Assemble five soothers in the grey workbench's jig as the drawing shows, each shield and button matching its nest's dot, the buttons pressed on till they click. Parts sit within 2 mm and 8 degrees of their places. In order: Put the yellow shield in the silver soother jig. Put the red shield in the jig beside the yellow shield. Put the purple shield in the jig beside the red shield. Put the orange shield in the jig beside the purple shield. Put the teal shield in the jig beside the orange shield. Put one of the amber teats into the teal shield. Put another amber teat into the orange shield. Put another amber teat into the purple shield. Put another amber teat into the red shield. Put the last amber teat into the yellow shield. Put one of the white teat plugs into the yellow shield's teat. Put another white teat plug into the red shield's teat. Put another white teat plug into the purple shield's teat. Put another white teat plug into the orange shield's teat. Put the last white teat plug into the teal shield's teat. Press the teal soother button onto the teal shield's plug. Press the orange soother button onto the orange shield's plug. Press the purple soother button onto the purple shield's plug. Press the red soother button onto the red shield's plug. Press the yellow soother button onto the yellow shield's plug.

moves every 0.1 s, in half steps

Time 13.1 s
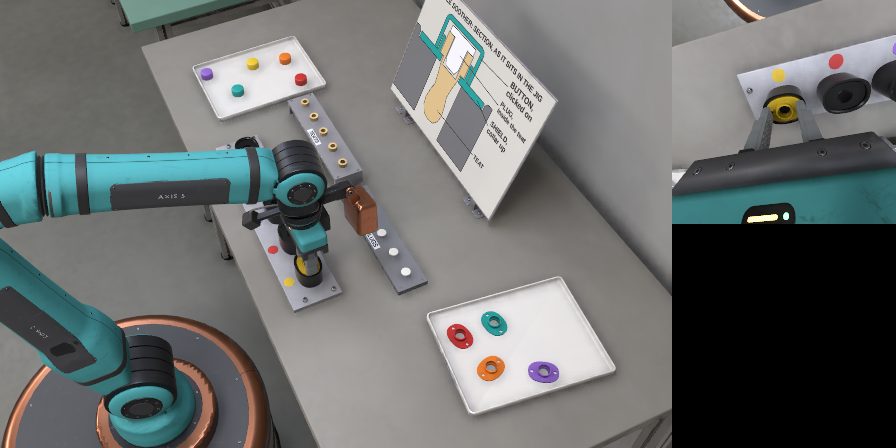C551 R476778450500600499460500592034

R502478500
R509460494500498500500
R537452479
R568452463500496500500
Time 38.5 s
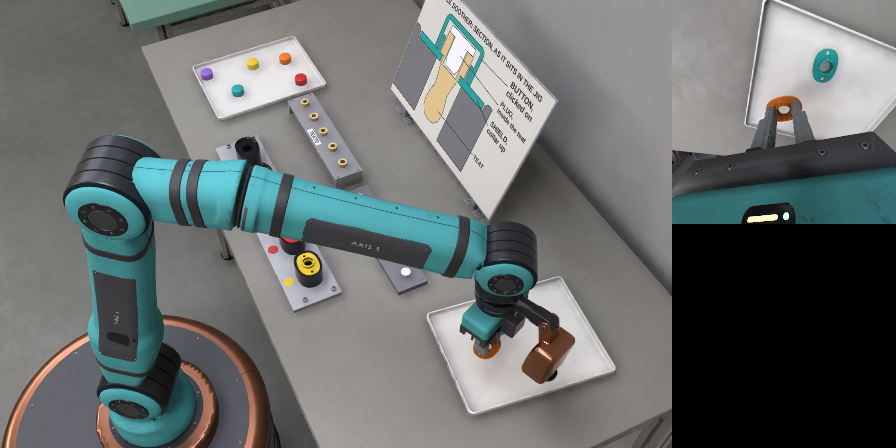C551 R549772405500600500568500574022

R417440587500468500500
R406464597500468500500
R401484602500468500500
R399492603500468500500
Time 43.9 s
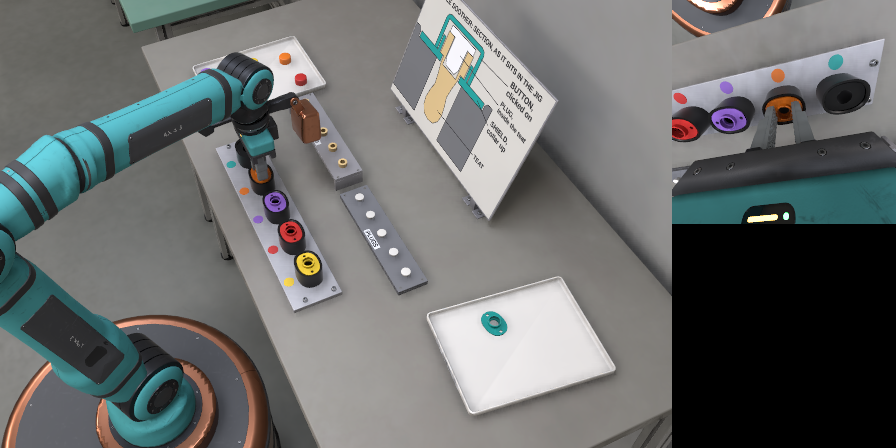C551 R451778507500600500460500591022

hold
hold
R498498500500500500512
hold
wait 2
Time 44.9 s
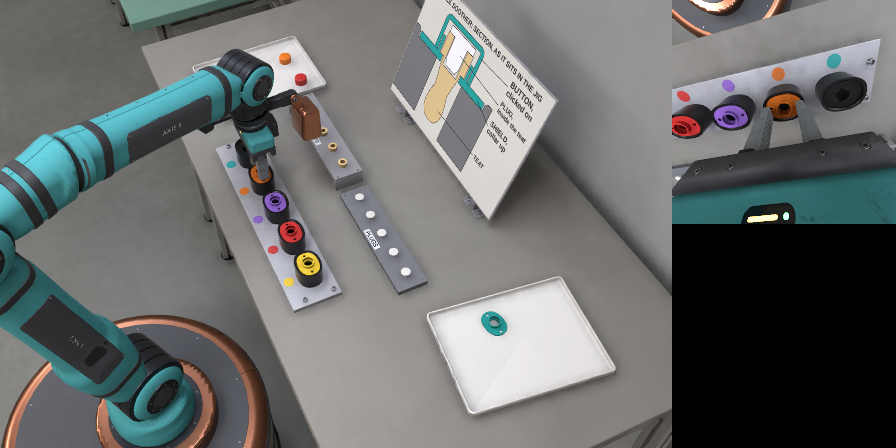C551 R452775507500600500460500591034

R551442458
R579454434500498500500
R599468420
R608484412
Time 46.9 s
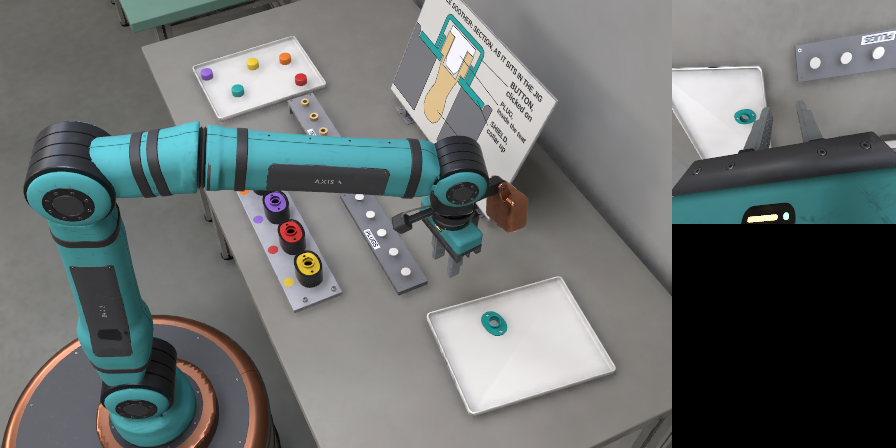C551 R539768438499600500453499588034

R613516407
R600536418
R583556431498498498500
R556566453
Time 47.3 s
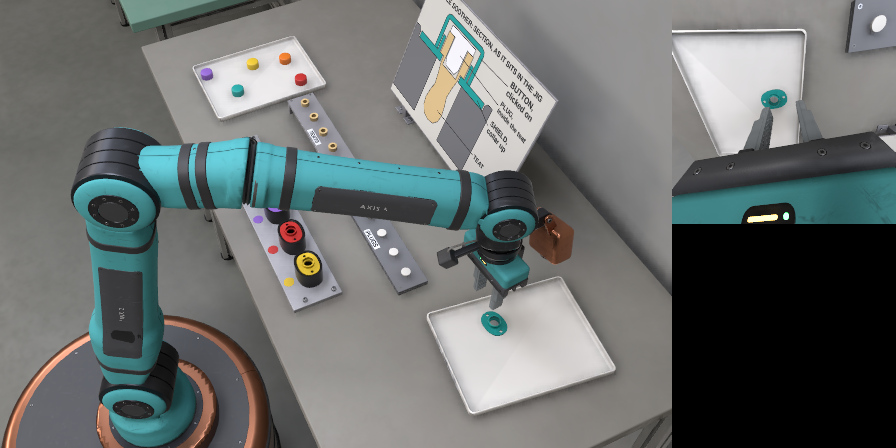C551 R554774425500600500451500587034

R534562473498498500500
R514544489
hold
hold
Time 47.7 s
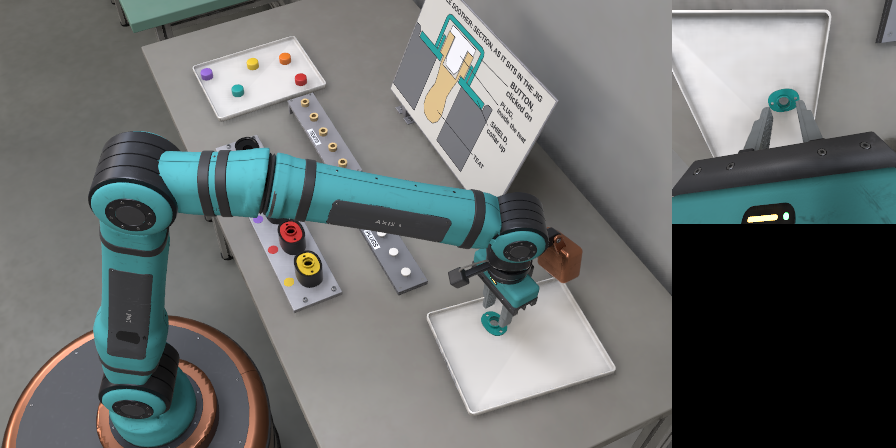C551 R557781423499600500451500587034

hold
hold
R498514500500498498500
R498528500
R498536500
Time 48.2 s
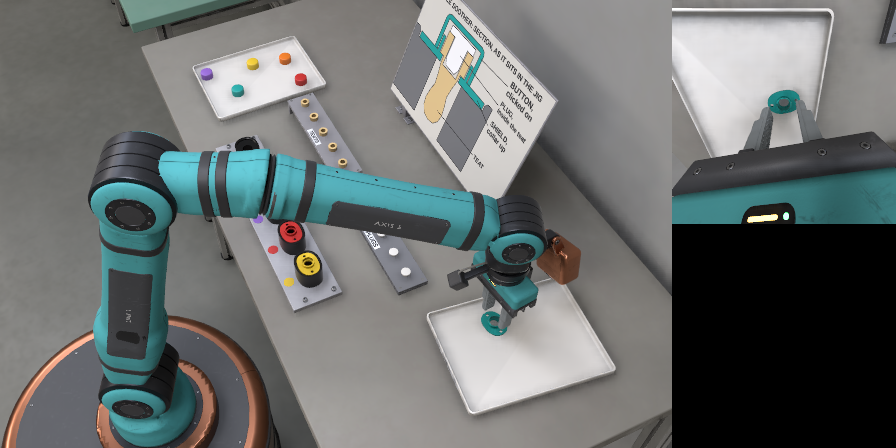C551 R557783423500600500450500587034

R498530500
R498520500
hold
hold
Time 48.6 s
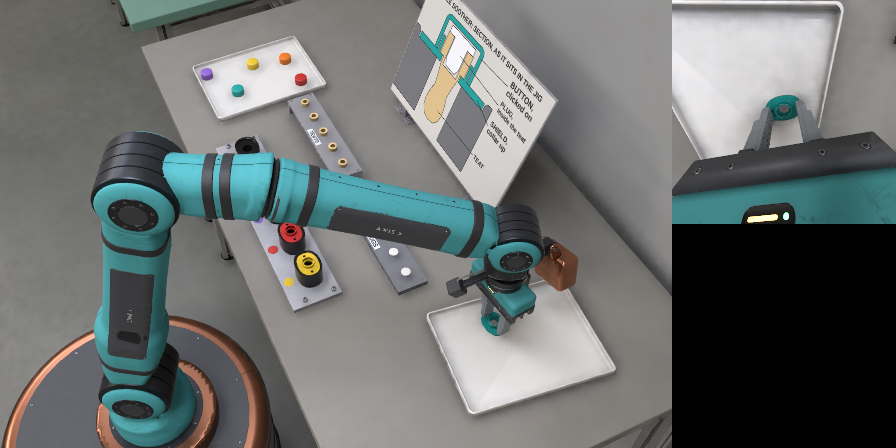C551 R557788423500600500450500587034

hold
hold
R498498500500500500466
hold
hold
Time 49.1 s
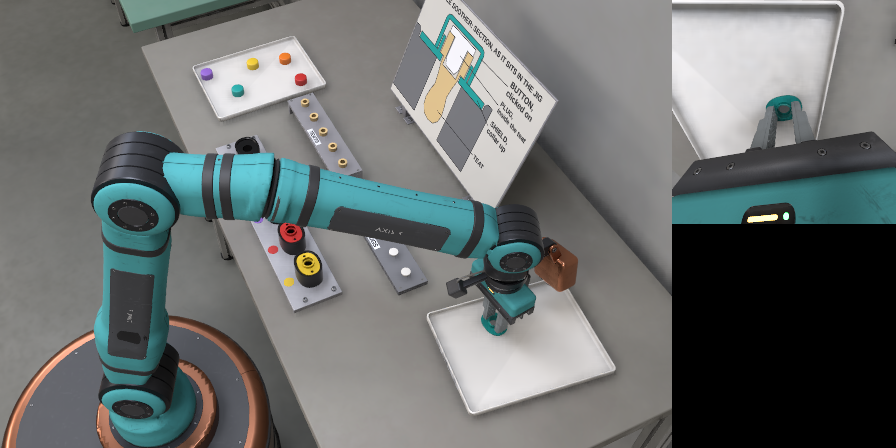C551 R557788423500600500450500587022

hold
R498488500
R498472500
R494448503
R487420508
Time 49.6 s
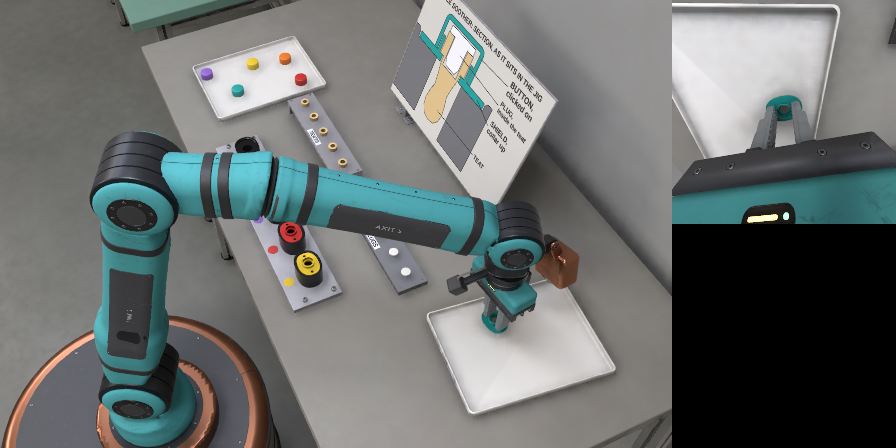C551 R557785423500600500450500587022

R470406524500502500500
R448402547
R423418567500504500500
R406444585
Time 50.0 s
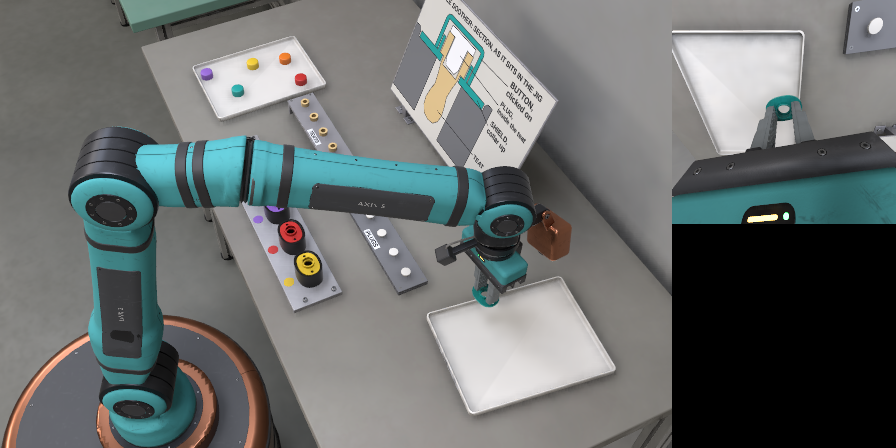C551 R551770429500600500451501587022

R395468593
R390486598500502502500
R386494599502504502500
R387498601
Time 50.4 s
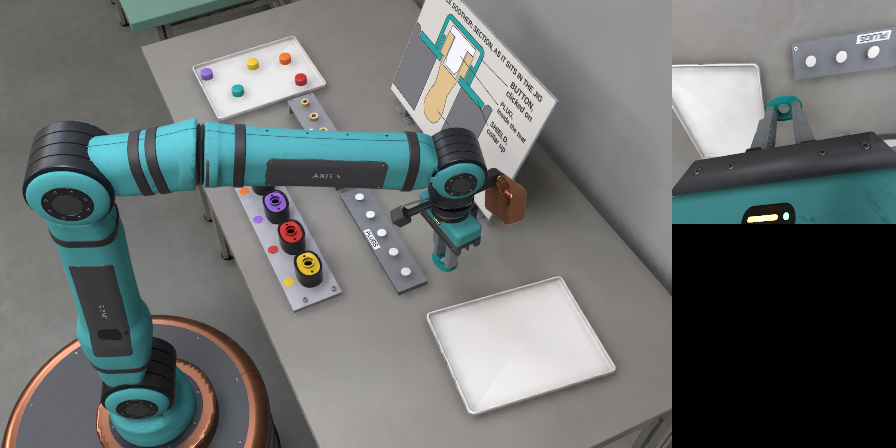C551 R534766444500600499452501588022

R387498601
R387498601502502500500
R386498599
R386498599500504500500
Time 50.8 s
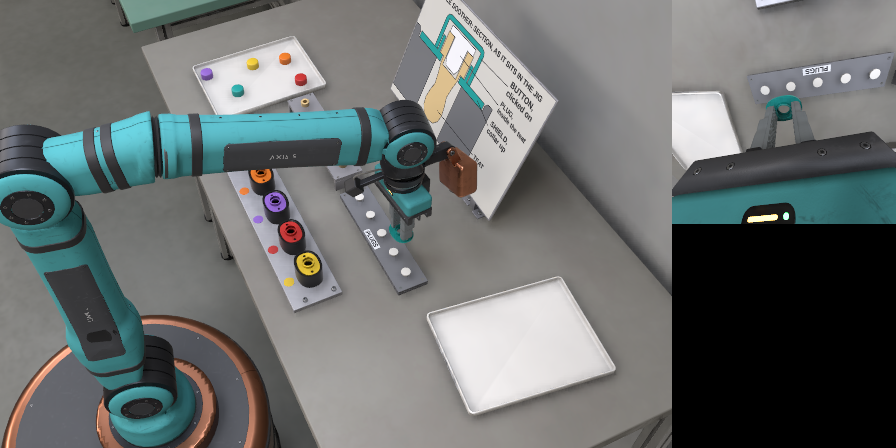C551 R516766460501600499454501589022

R386500599
R387500601502504502500
R387498601
R386498599502504502500
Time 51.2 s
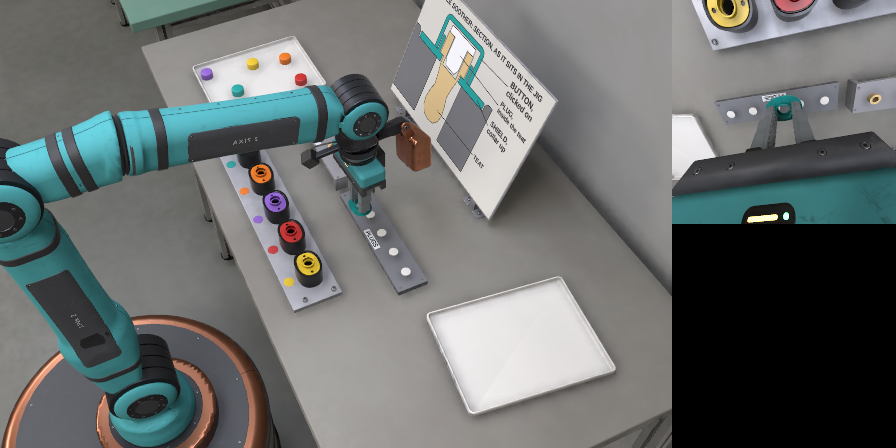C551 R498767476501600499455501589022

R386498599
R386500599
R387498601502502502500
R387498601502504502500
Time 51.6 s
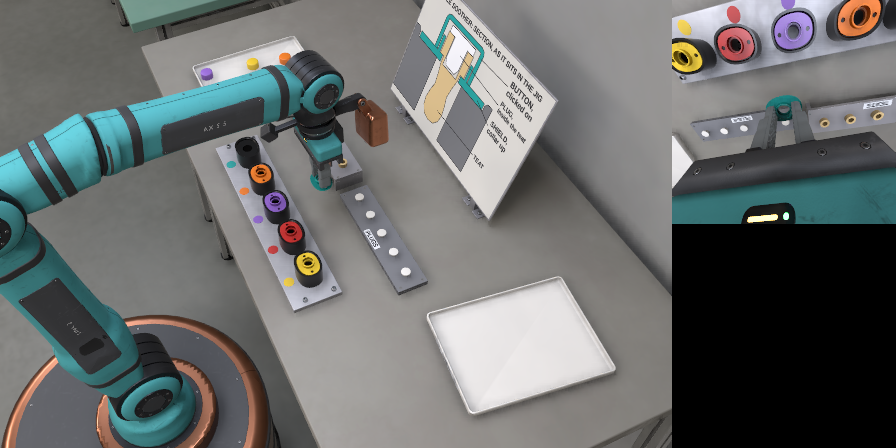C551 R480766492501600499456501590022

R387498601
R387498601
R387500601502502502500
R389504600502504502500
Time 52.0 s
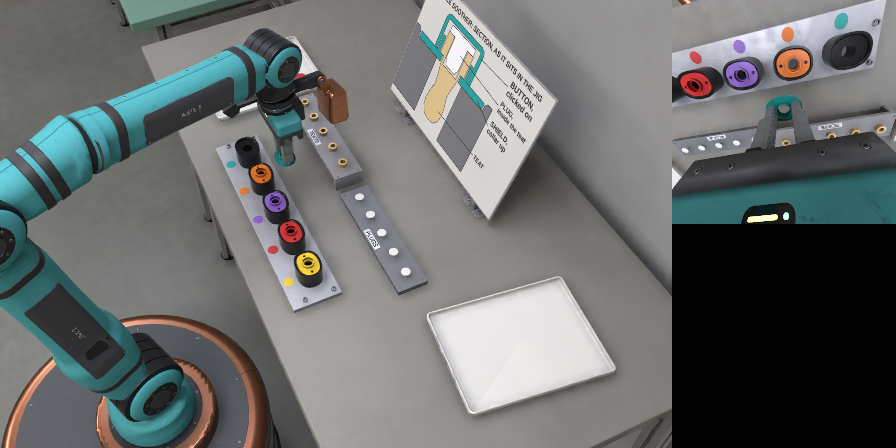C551 R462766508501600499458501591022

R394512595
R403526588
R422538570
R448546547502502502500
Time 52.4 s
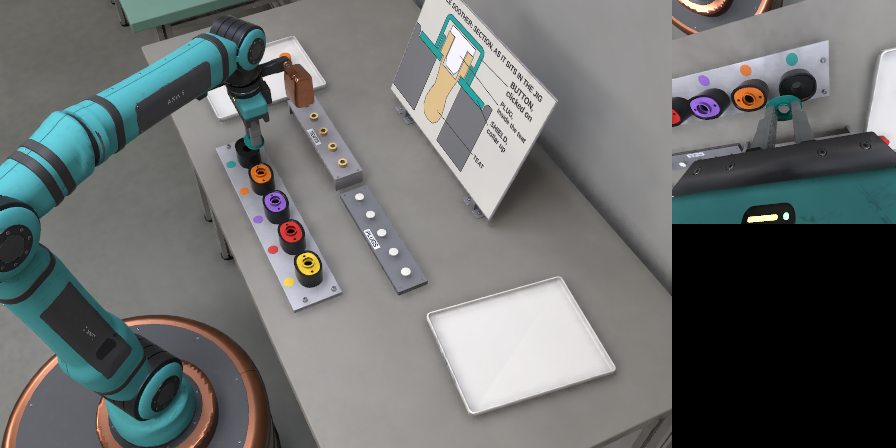C551 R447770523501600499459501591022

R470540524
R486524511
hold
hold
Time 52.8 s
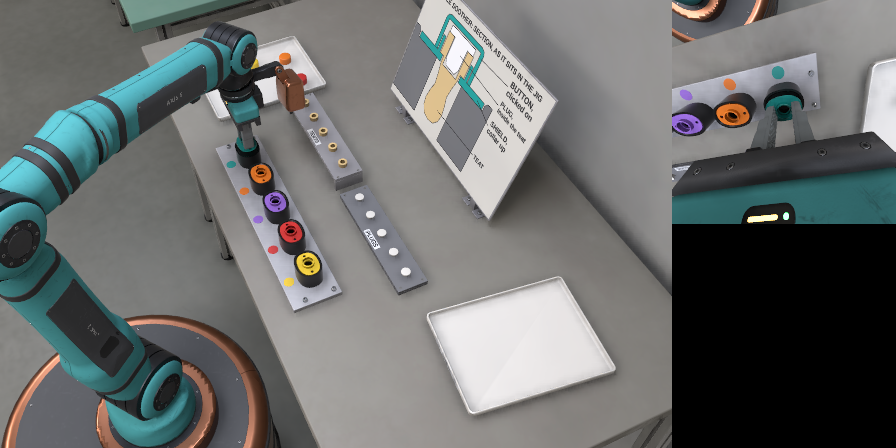C551 R443775526500600500460500592022

hold
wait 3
R499498496
hold
hold
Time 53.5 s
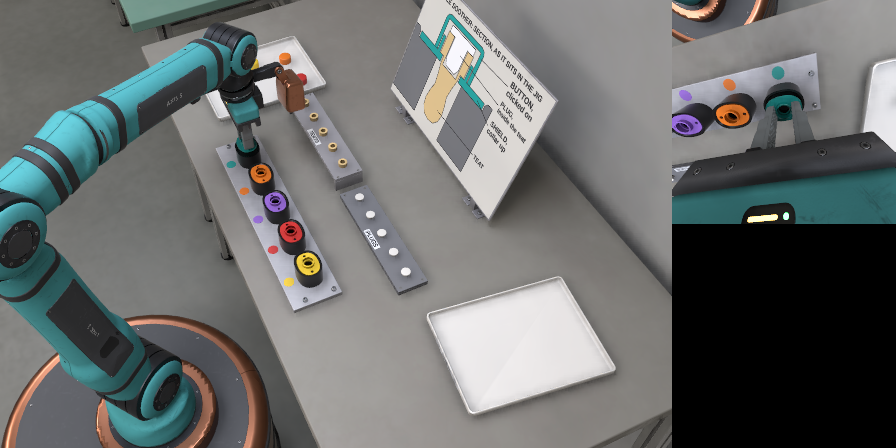C551 R443775526500600500460500592022

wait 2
R498502498
R498506498
R498510498
R498512498
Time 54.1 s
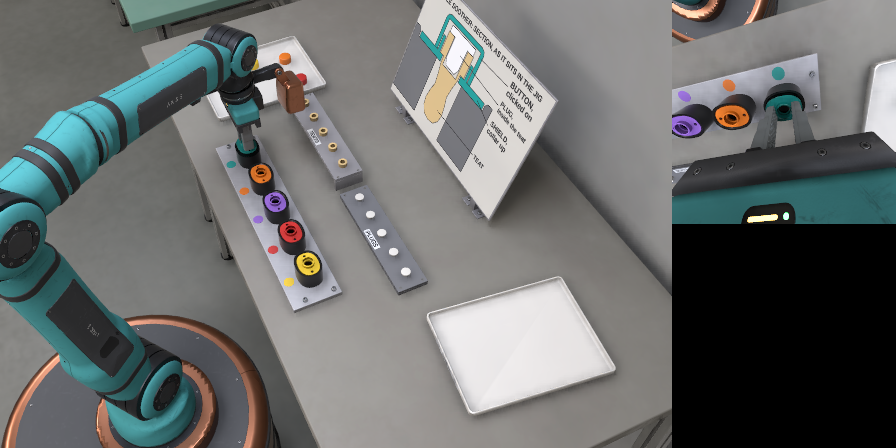C551 R443776526500600500460500592022

R498512498
R498510498
R500508498
hold
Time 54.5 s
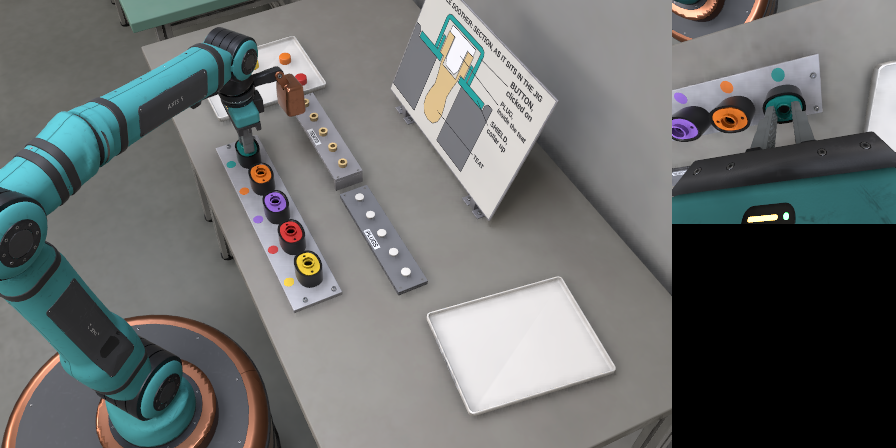C551 R443778526500600500460500592022

hold
R498500498
hold
hold
R498500498500500500510
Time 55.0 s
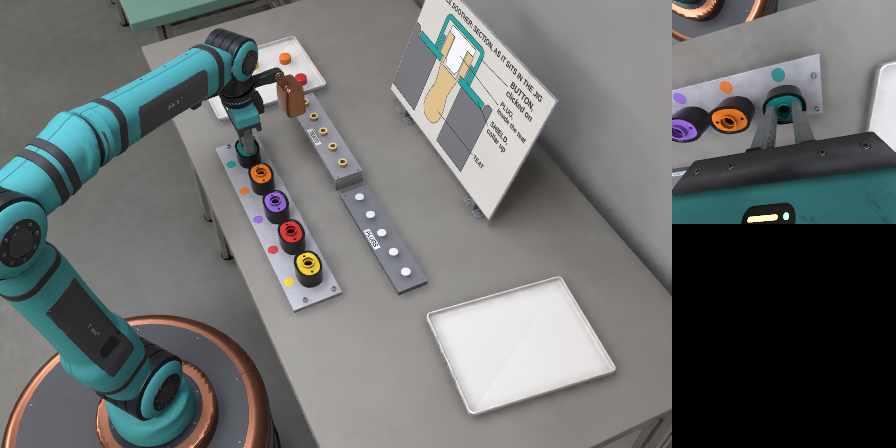C551 R443779526500600500460500592022

R498500498500500500508
hold
hold
R500494498
R500476502
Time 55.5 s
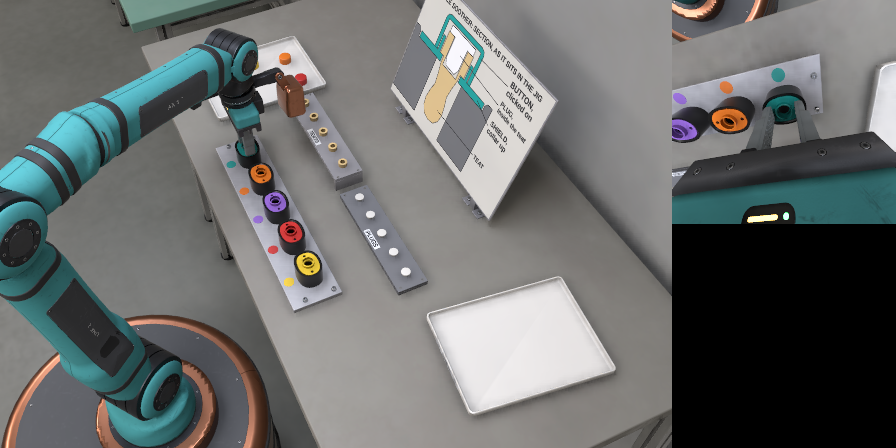C551 R443778525500600500460500592030

R508458509
R529450535
R554454561
R576468587
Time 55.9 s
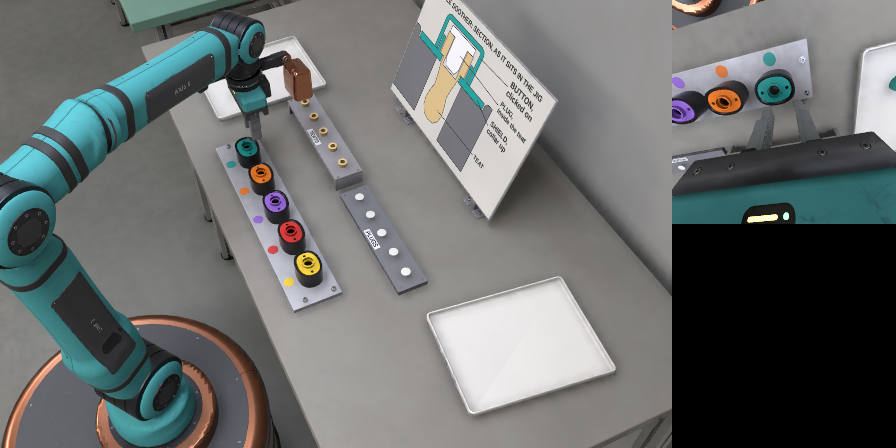C551 R447772530500600500460500592030

R586482600
R589492605
R591502605
R583514596
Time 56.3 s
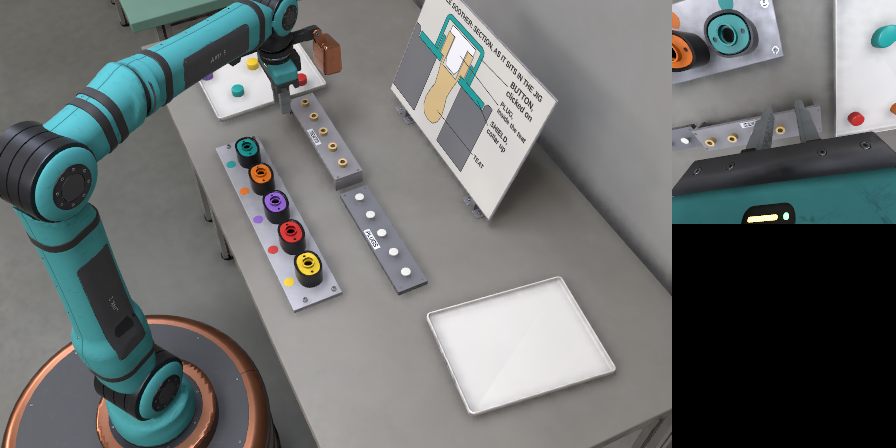C551 R461770546500600500460500592030

R573524584
R552534559
R533540536
R516536517
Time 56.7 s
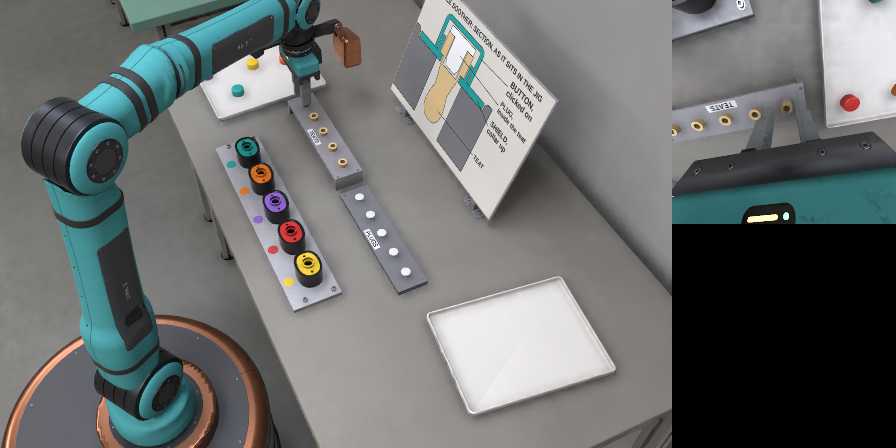C551 R472776558500600500460500592030

R505528505
R500518500
hold
hold
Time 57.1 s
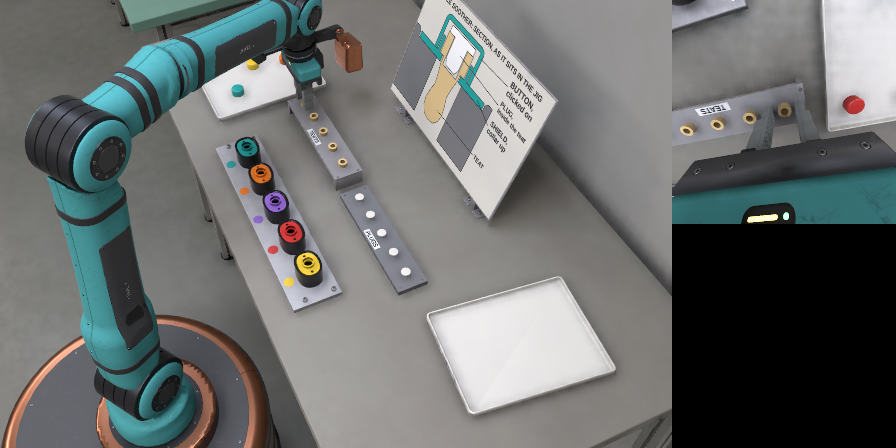C551 R472780559500600500460500592030

hold
hold
R500498498500500500470
hold
hold
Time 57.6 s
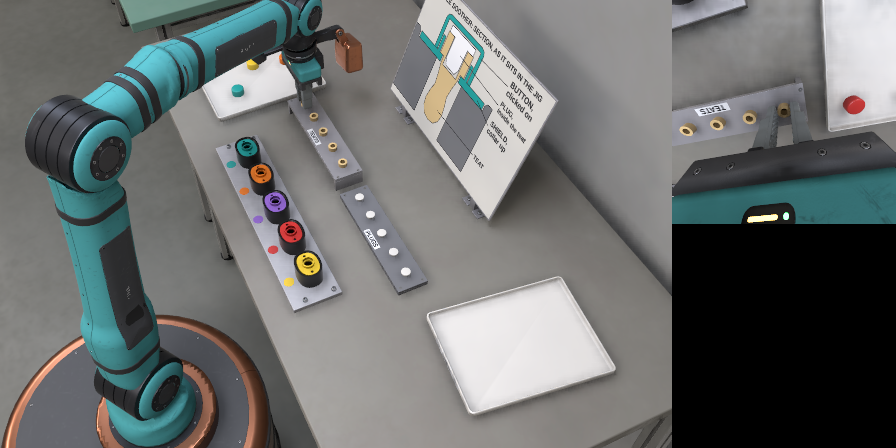C551 R472780559500600500460500592017

hold
R498494498
R498480498
R498462498
R495438495
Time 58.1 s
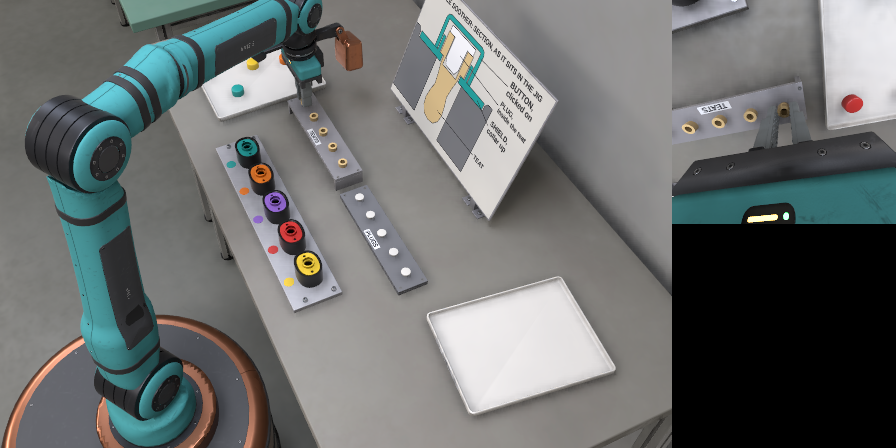C551 R472778559500600500460500592017

R489422486
R466422460
R443434434
R422456411
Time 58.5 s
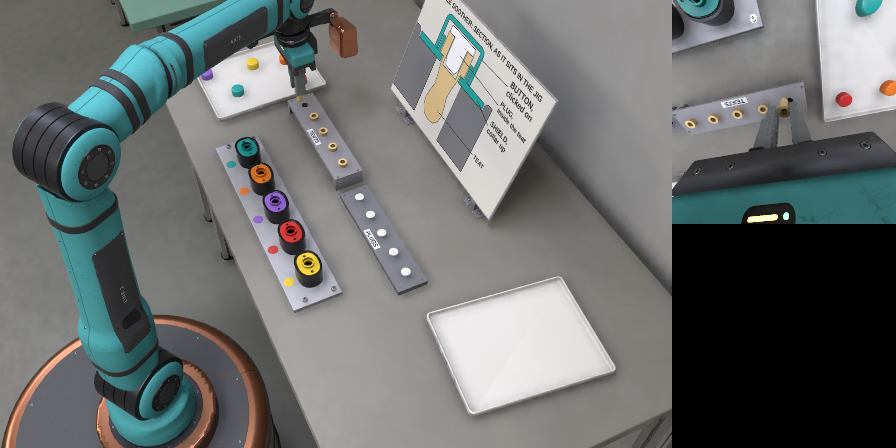C551 R468766554500600500460500592017

R412474399
R407490395
R409498395
R414506402
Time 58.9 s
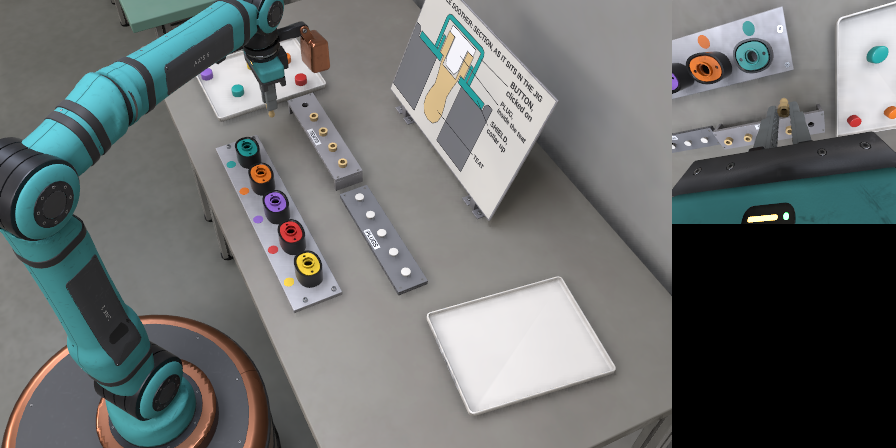C551 R454764538500600500460500592017

R427512414
R443518435
R461520456
R479516475
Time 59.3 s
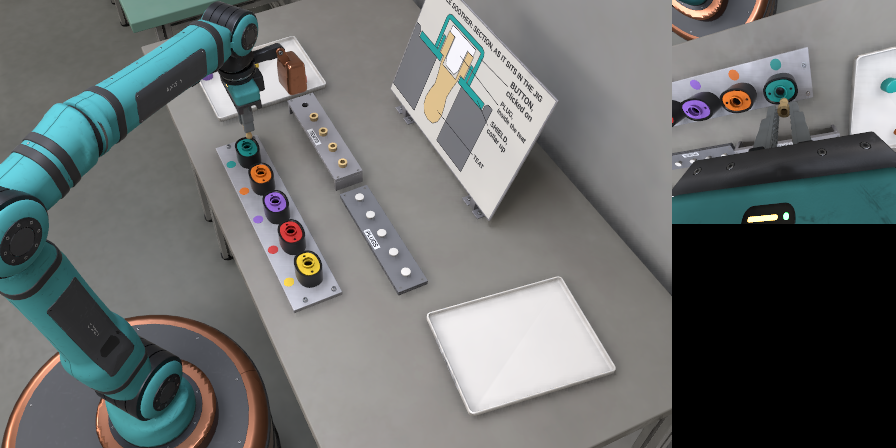C551 R444766527500600500460500592017

hold
hold
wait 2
R498500498
R496504499
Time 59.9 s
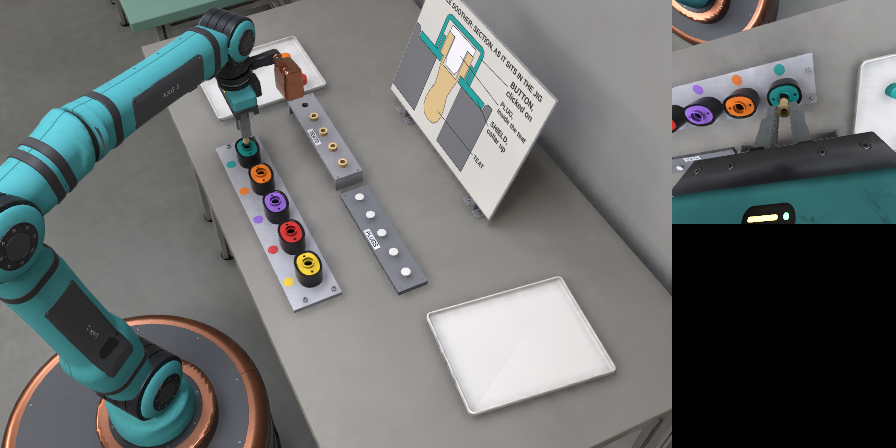C551 R443768525500600500460500592017

R496510499
R495512497
R497514496
R497514496
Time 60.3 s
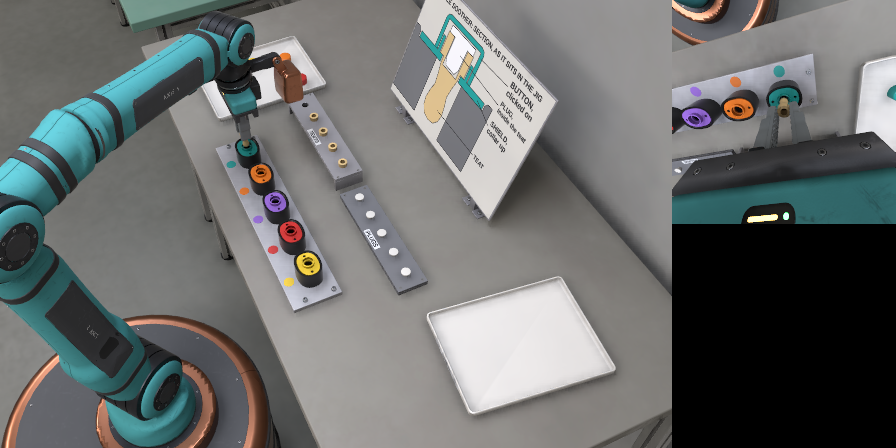C551 R443770525500600500460500592017

R500514498
R500512498
R500512500
R498512500
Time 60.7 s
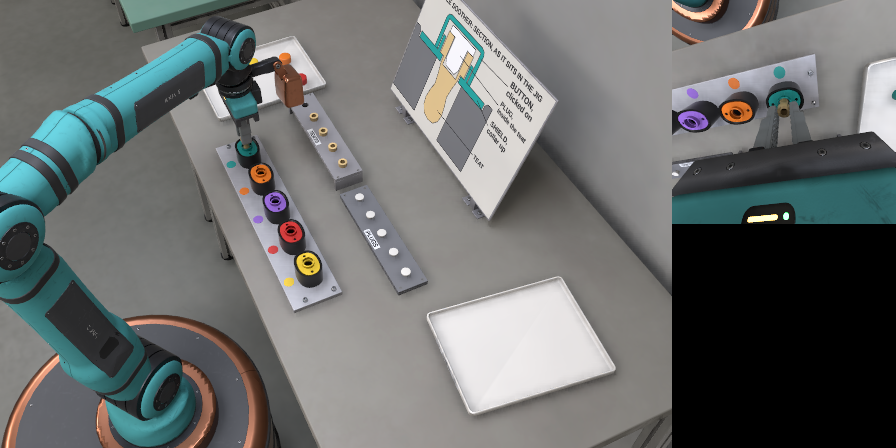C551 R443772525500600500460500592017

R498514498
R498514498
R498514498
R498512498
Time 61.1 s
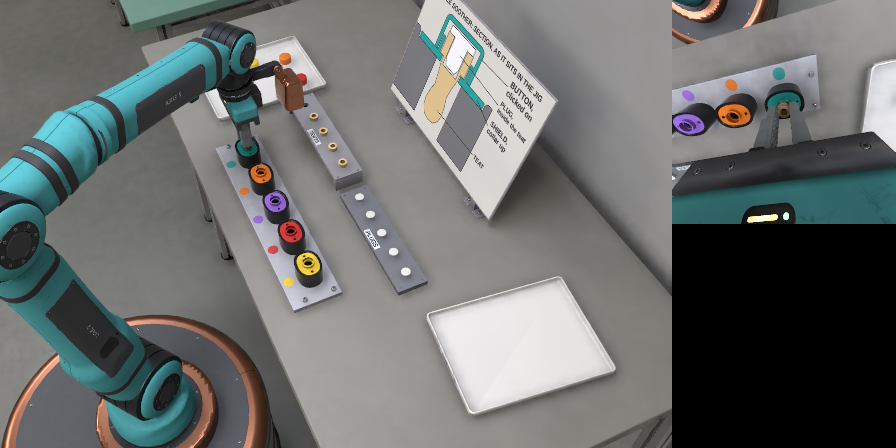C551 R443775525500600500460500592017

R498512498
R498510498
R500508498
R500506498
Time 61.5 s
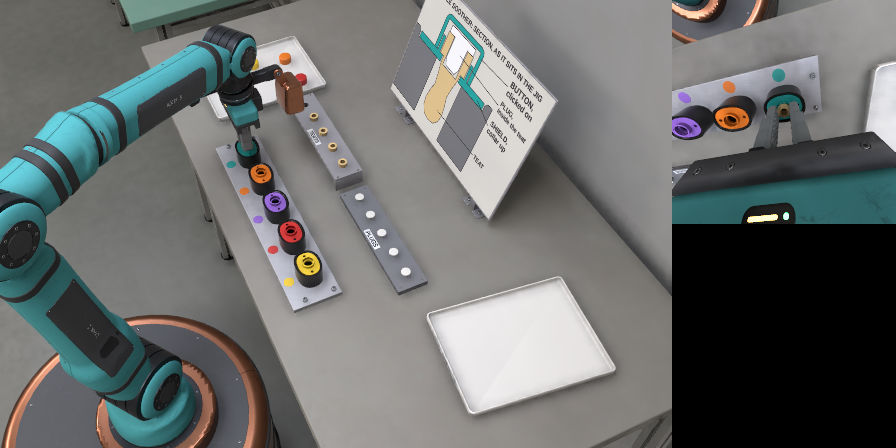C551 R443777525500600500460500592017

hold
hold
R498500498500500498513
hold
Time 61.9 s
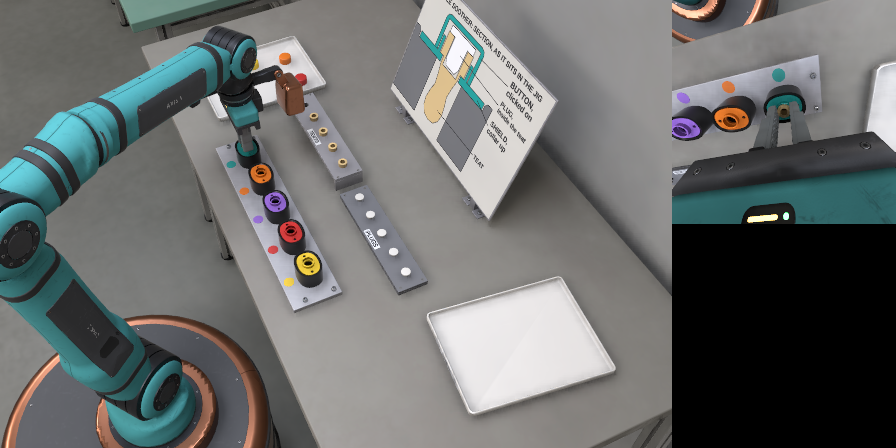C551 R443777525500600500460500592017

hold
R498500498500500500500
hold
hold
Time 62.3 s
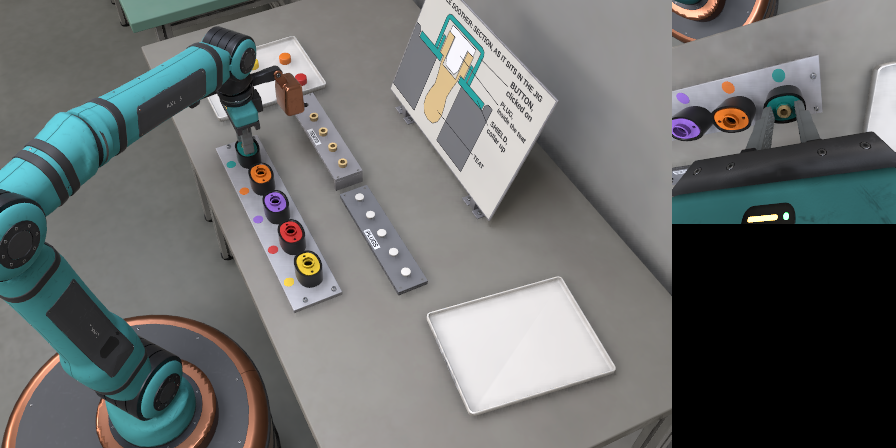C551 R443777525500600500460500592030

hold
R502482502
R507466505
R530456519
R558458536
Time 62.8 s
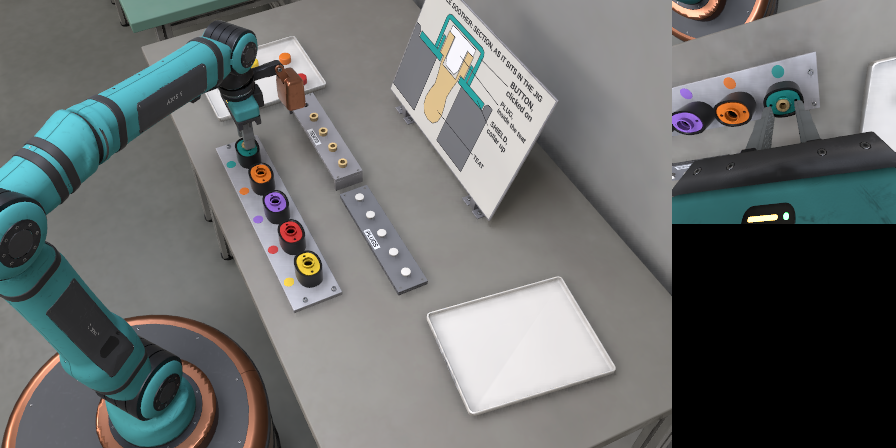C551 R444774526500600500460500592030

R584470555
R602482566
R609494571
R611502571
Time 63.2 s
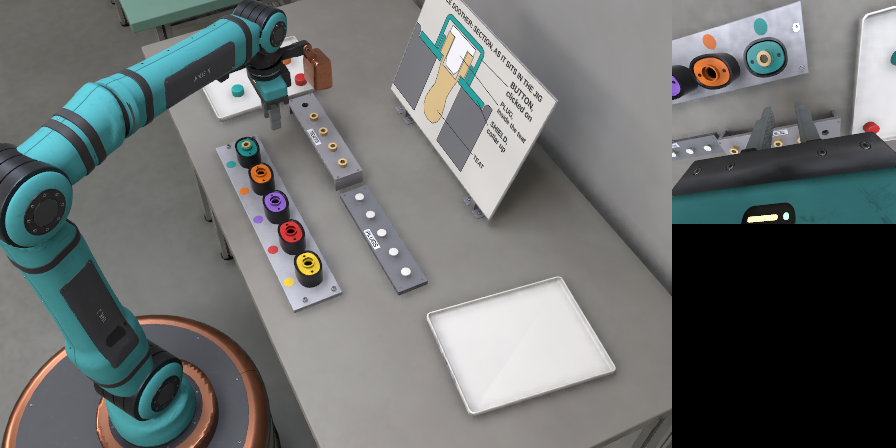C551 R457770535500600500460500592030

R604514564
R590524556
R567534540
R542538527
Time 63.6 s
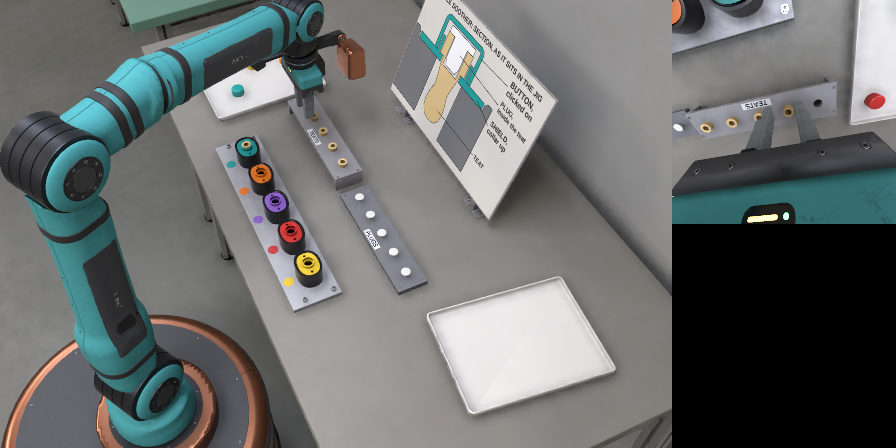C551 R473773545500600500460500592030

R521536512
R507530503
R500518500
R500510498
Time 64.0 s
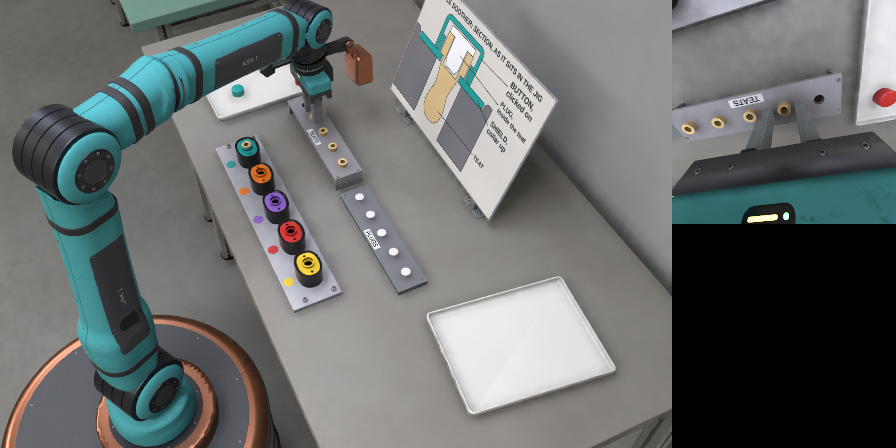C551 R477779548500600500460500592030

hold
hold
hold
R498496498500500500470
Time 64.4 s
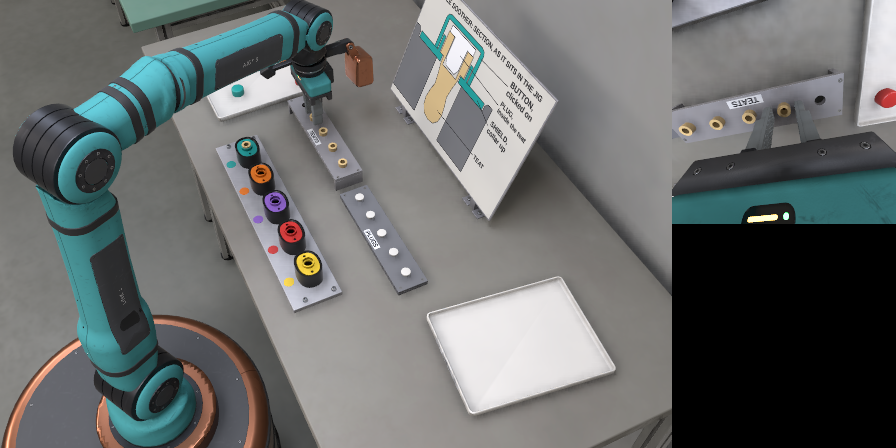C551 R477780548500600500460500592030

hold
hold
hold
hold
R498484498
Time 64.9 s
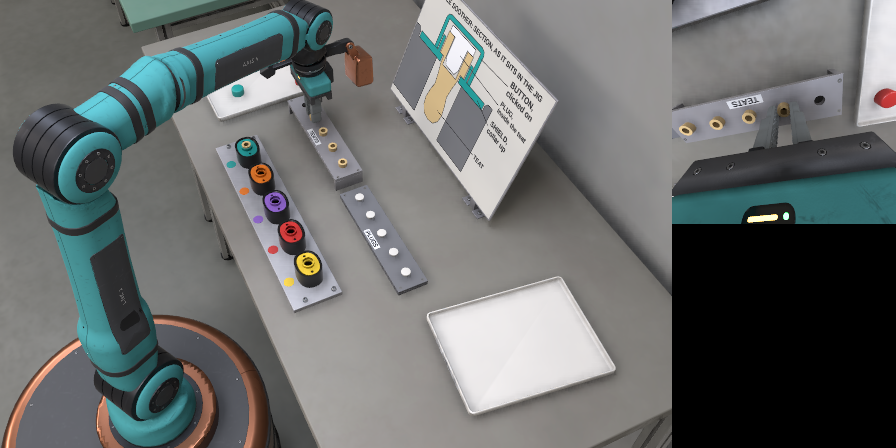C551 R477780548500600500460500592017

R497468496
R495442493
R491420485
R474418458
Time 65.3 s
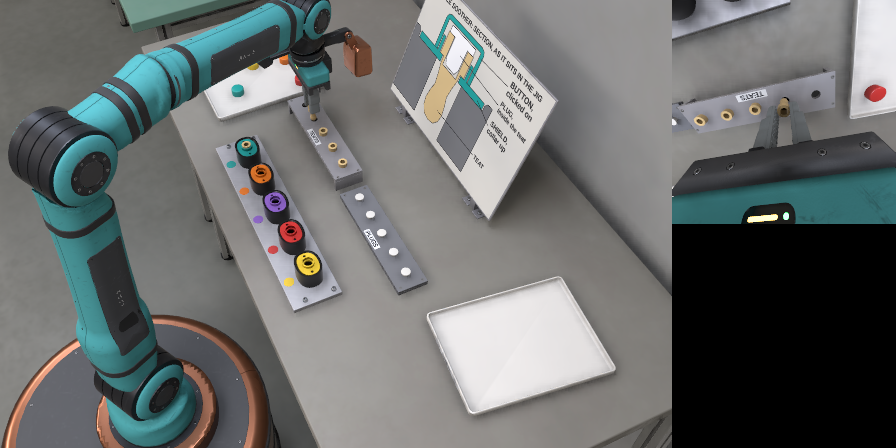C551 R476771547500600500460500592017

R453430425
R434454397
R425474382
R422488378
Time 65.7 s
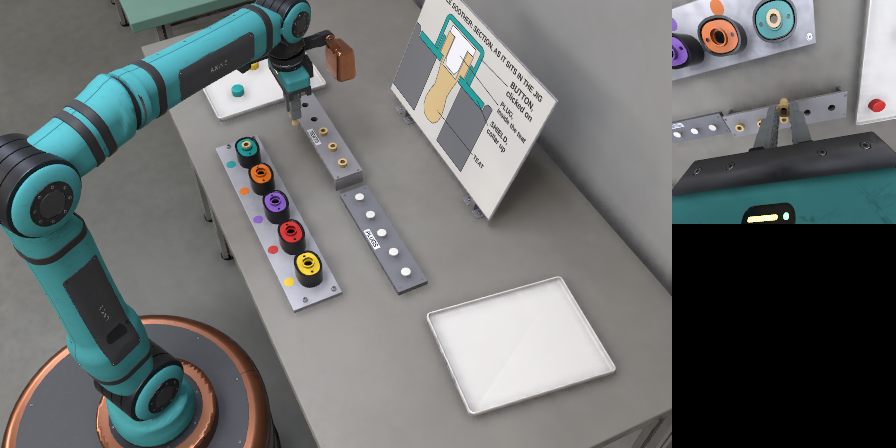C551 R467764531500600500460500592017

R422496376
R425504382
R431510391
R445516413
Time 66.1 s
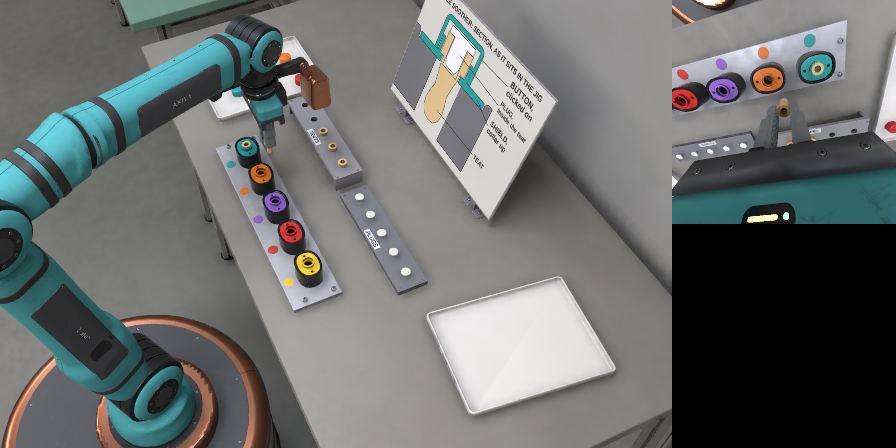C551 R455765513500600500460500592017

R460522438
R475518464
hold
R495504493
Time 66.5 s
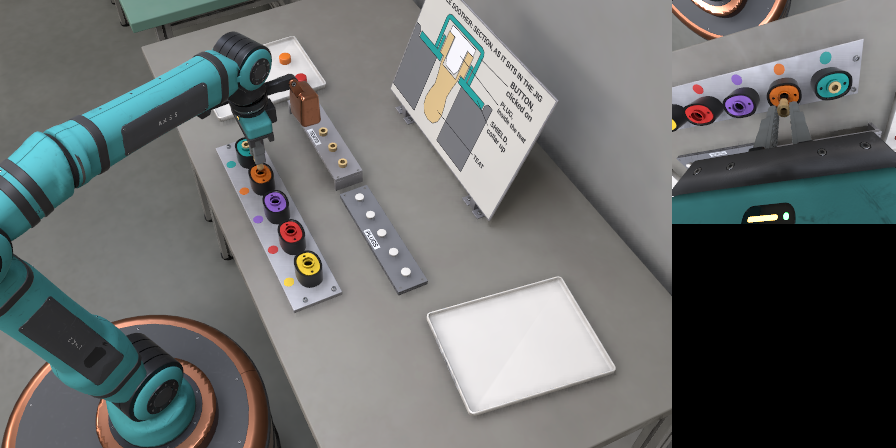C551 R451767507500600500460500592017

R498500498
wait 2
R498500500
R498504500
R498508500
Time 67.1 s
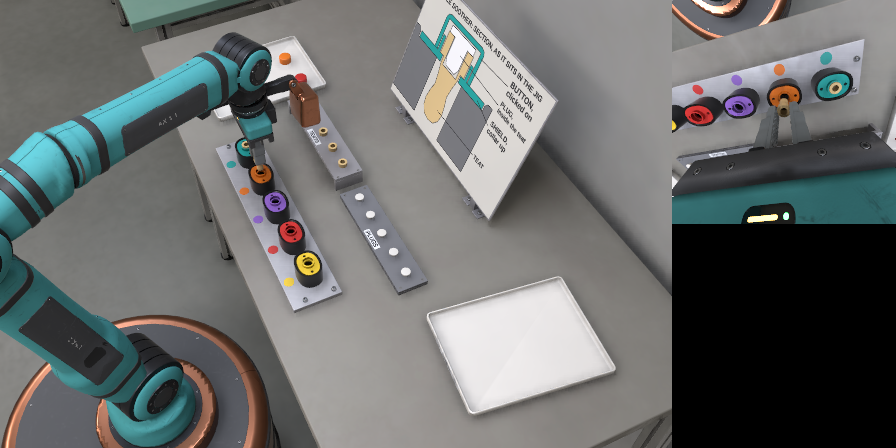C551 R451768507500600500460500592017

R498512500
R498514498
R500514498
R500514498
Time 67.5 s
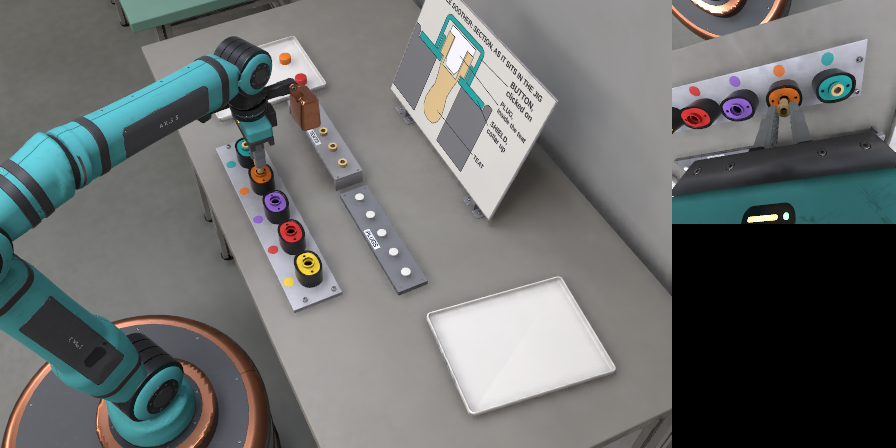C551 R451770507500600500460500592017

R498514500
R498514500
R498514498
R498512498
